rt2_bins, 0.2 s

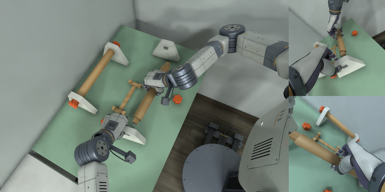R 516 -91 905, 6 0 -100, 100 -1 6, 19, tips 14 22 124, 15 68 125, 6 44 68, -10 40 60, -20 38 54. L 527 118 940, 2 -11 -99, -18 98 -11, 9, tips 15 -31 124, 15 -64 125, 6 -45 62, -10 -43 56, -21 -39 53. Base. Camera 330 239 1653, 25 -35 -90, -88 -48 -5

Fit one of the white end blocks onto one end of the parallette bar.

0 128 128 128 128 128 128 242 128 128 128 128 128 128 128 128 128 128 128 128 128 128 128 128 124 121 129 128 105 255 128 128 128 128 128 128 128 128 128 128 128 128 128 128 128 128 128 128
